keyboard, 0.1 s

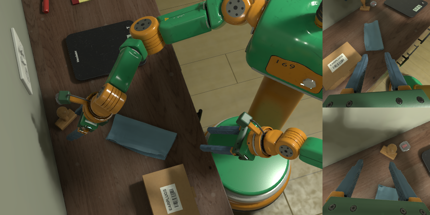R -212 1077 445, -49 87 9, 22 2 98, 62. L 129 1052 397, -68 67 29, 40 1 92, 40. Camera 1192, 1 91 42, 100 -1 0

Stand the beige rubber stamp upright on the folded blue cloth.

R> a5 w12 q3 j2 L> s1
